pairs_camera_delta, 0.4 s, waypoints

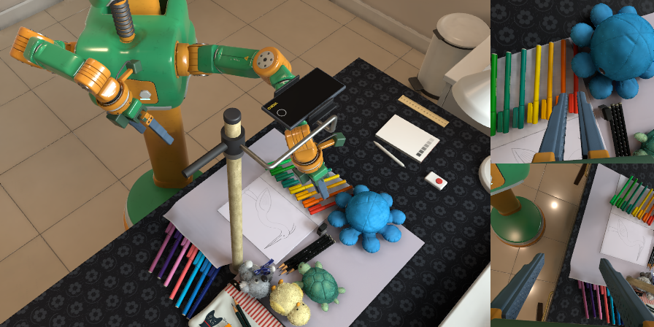R -211 -69 1112, 36 43 83, 80 32 -51, 80. L 190 69 1191, 33 53 78, 50 61 -62, 13. Camera 1810, 0 -60 -80

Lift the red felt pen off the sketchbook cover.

R: position x=+4 y=+2 z=-1 rotation rx=+0.9 ry=+2.3 rz=+0.9 | L: position x=+12 y=+16 z=+14 rotation rx=+0.2 ry=+3.3 rz=+2.2
